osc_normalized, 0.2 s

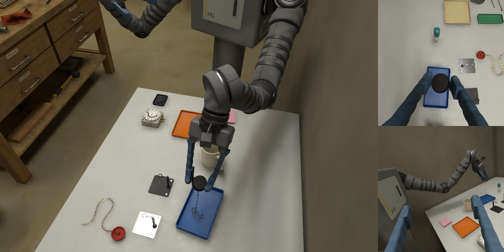R 319 -229 381, 6 100 -7, 99 -7 -9, 124. L 729 318 213, 43 8 -90, 17 -98 0, 37. Camera 1052 516 806, -56 -40 -72, -58 81 0

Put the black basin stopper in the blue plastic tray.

[0.000, 0.000, 0.000, 0.000, 0.000, 0.000, -1.00, -0.049, -0.013, -0.267, 0.000, 0.000, 0.000, 0.60]
